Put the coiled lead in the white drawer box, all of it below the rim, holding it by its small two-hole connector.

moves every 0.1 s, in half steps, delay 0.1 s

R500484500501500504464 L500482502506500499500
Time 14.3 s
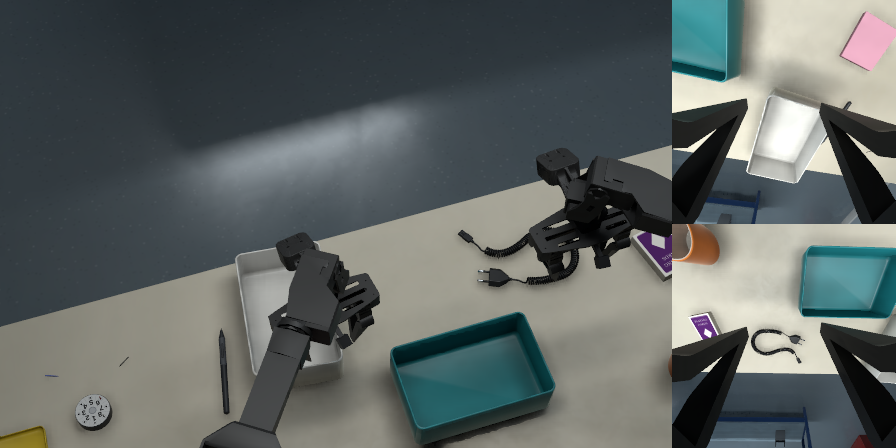C557 R574829439502600499409502459066 L488848419499600498408499460066

R495492507503498506500
R489502518505496507500
R475520538510490513500
R465544560516486514500 L502482502504500497500
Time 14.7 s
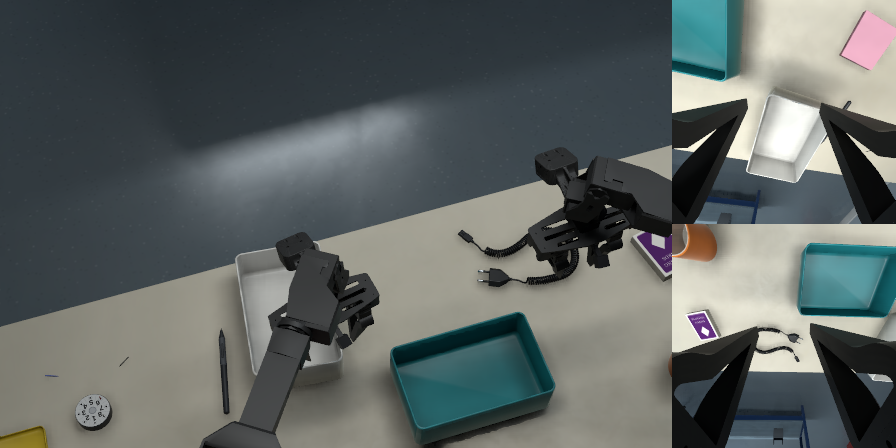C557 R574829439501600500409501458047 L488848419499600498408498460066

R454564580521484517500
R445578593523480519500
R442584600525478518500
R439586602525478520500
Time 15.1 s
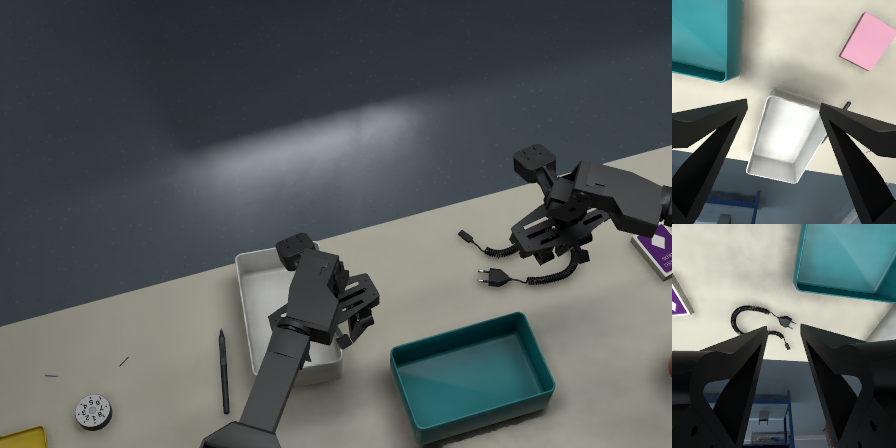C557 R567839450493599509413498450030 L488848419499600498408498460066

R439586602527478520500
R438586600528476522500
R438586598525476520500
R438586598525478520500
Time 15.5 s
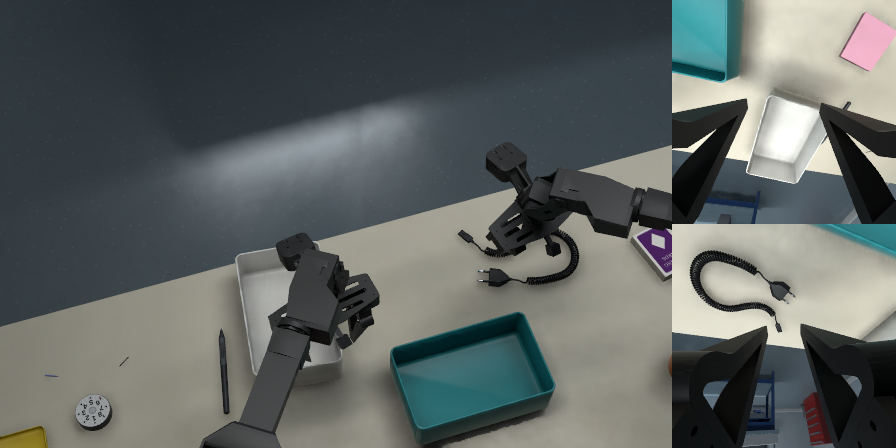C557 R556856467480595522422498437030 L488848419499600498408498460066

R441584594521482517500
R448578585516488514500
R456562569
R462536554507496509500
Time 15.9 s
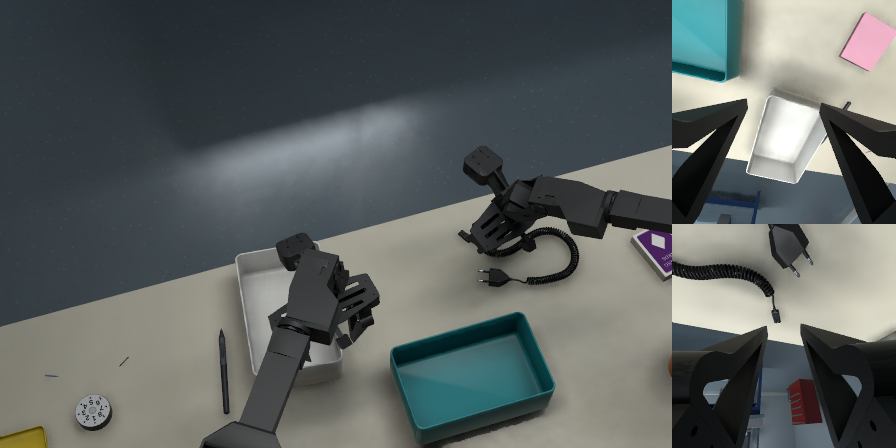C557 R548872480471592528429499430030 L488848419499600498408498460066

R470514539
hold
hold
hold
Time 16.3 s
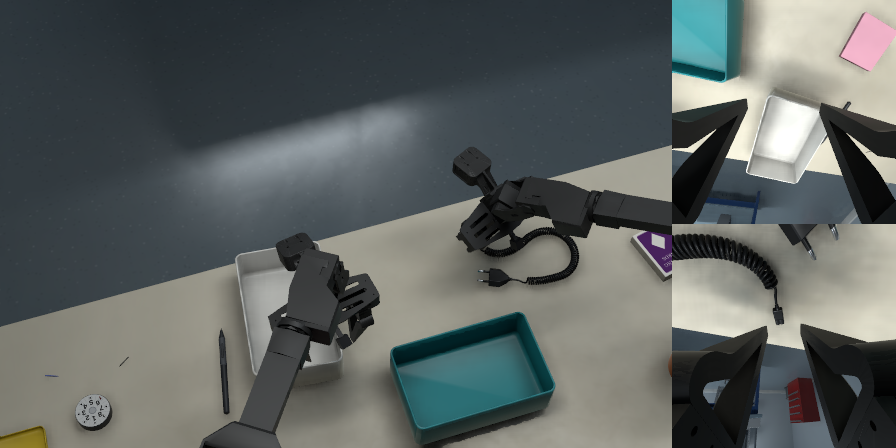C557 R545879485470591529430500429030 L488848419499600498408498460066

hold
R488486514
R487498520
R488512526
R488518530
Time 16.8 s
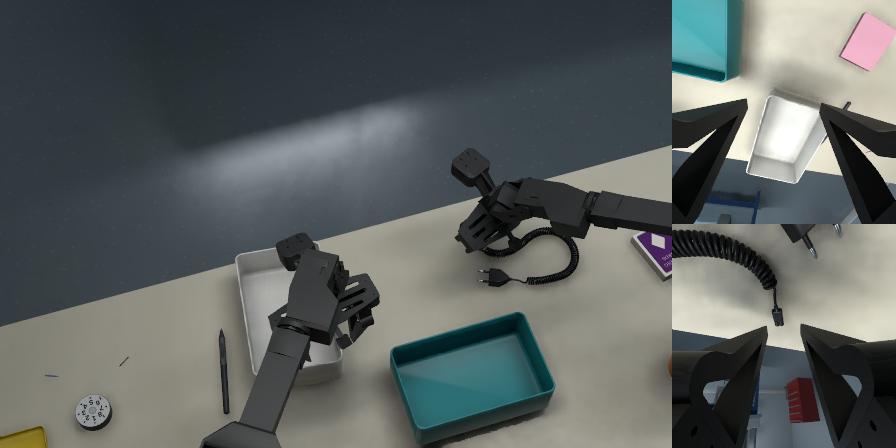C557 R545881486470591529430500429030 L488848419499600498408498460066

R488518528
R487514524
R487508518
R486502514
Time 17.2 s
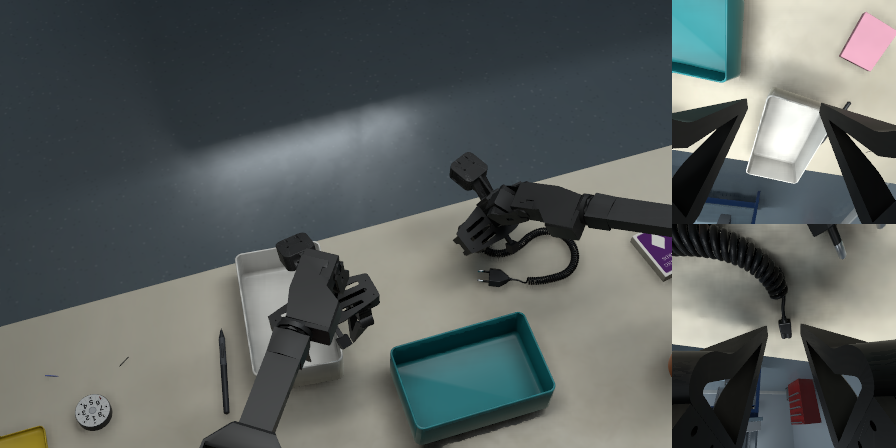C557 R545886488470591529430499429030 L488848419499600498408498460066

hold
R490486512
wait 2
R491486509503500504470
hold
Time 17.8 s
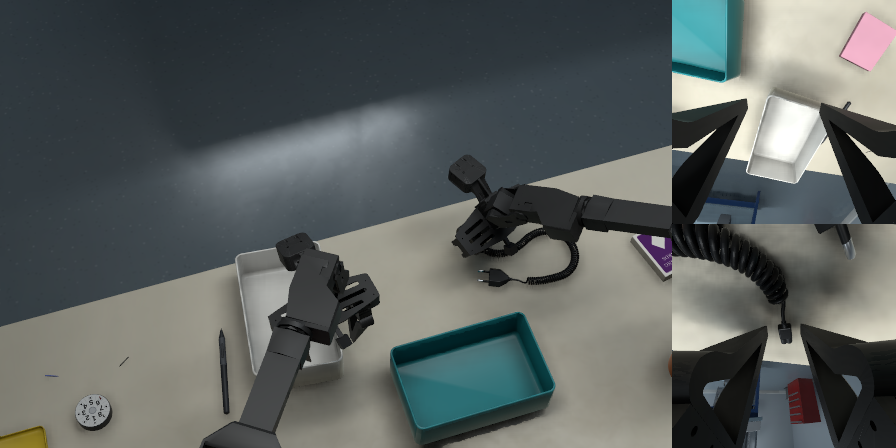C557 R544889488469591529430499429030 L488848419499600498408498460066

R491486509
hold
hold
hold
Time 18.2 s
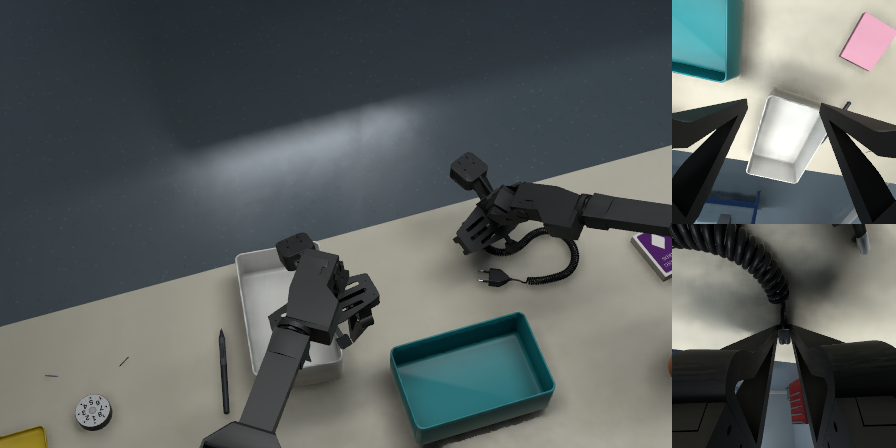C557 R545889490470591529429500429011 L488848419499600498408498460066

hold
hold
R490470498503494508500 L506480511510506497470
R493452493503490510500 L509478519515512494500
R500424490502484512500 L517474532523522490500
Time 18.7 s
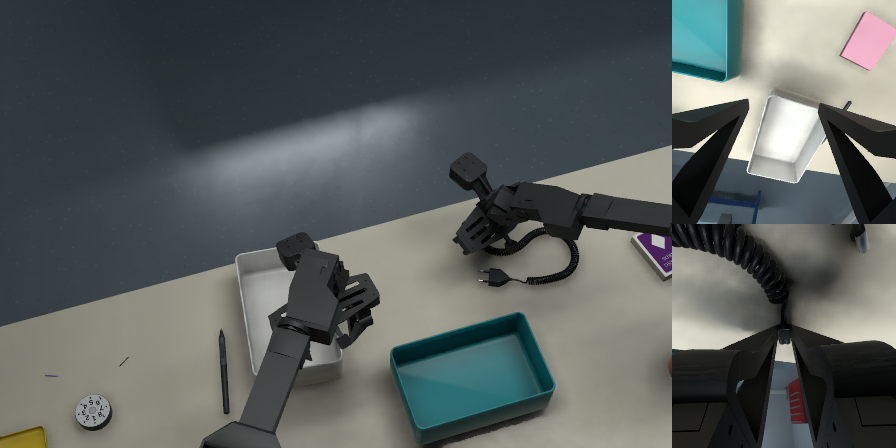C557 R545889490469591529430499428011 L488848419499600499408499461059

R506394487500478516500 L525470543531532489500
R500368486502470524500 L530466552538540486500
R491364483501462530500 L535460557542546483500
R480370475499454535500 L537456557546550481500
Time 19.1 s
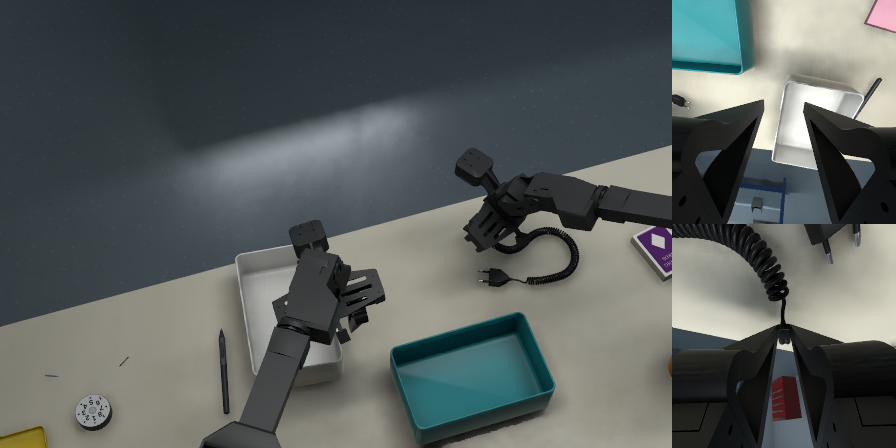C557 R546879486461589523442495418011 L492848426506599512402508479036

R467374469498446539500 L535452557548552481500
R462378465498444541500 L531450558550550480500
R458380464498442543500 L527450559550550480500
R457382468503444548500 L529450556550550480500
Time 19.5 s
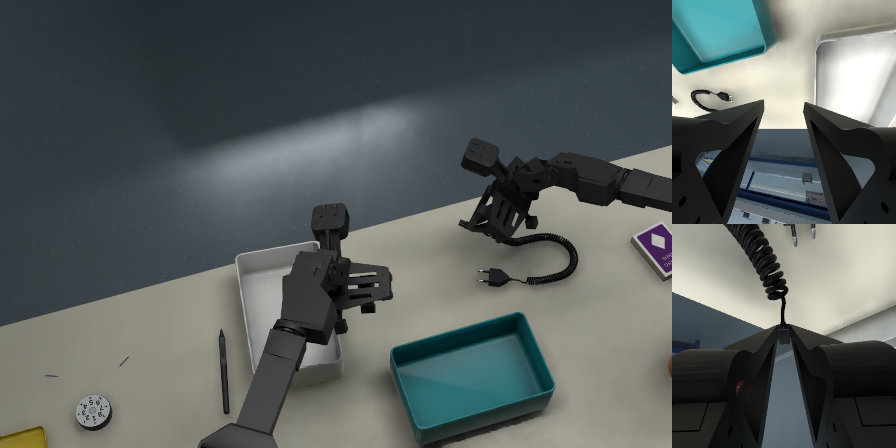C557 R542867480444582505473487405011 L498846435521593529402518513036

R459386470508444551500 L529448556549552478500
R463392471512446553500 L531448556549550478500
R468398473512446553500 L531452556547550479500
R469404472512450551500 L531462558545550479500
